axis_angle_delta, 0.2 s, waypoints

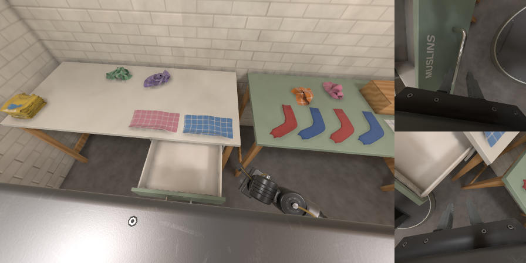R 330 -197 902, 42 0 -91, 78 -51 36, 30. L 176 142 712, 63 0 -78, -78 0 -63, 30. Base. Head 6 57. Camera 119 6 1597, 54 5 -84, 10 -99 0

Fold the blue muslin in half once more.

right position: 0.0 0.0 0.0
left position: -0.6 0.6 2.4; rotation: -0.27 0.89 0.36 1.8
base: 0.0 0.0 0.0
head: 0.1 0.0
